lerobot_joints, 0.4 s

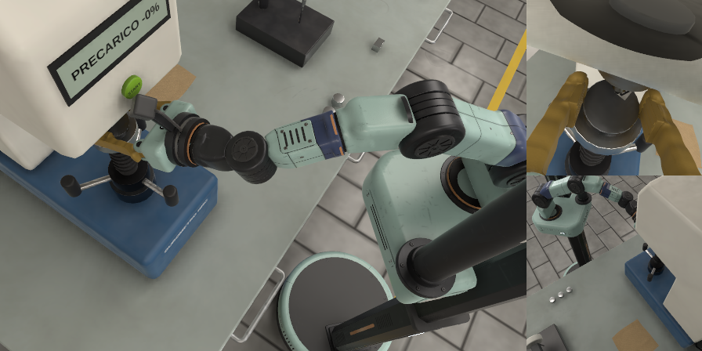R joints -87 53 61 87 -32 -74, 206 559 1204, 57 76 -32, 80 -60 0, 48. Torso joints 863. Camera -152 468 1712, 42 -18 -89, -20 -97 10
{"j1.pos": -87.2, "j2.pos": 53.3, "j3.pos": 60.8, "j4.pos": 86.9, "j5.pos": -32.2, "j6.pos": -74.1, "grip.pos": 48, "t1.pos": 863.1}

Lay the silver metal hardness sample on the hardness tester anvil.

{"j1.pos": -87.3, "j2.pos": 55.5, "j3.pos": 60.9, "j4.pos": 79.8, "j5.pos": -33.4, "j6.pos": -67.2, "grip.pos": 40, "t1.pos": 863.1}
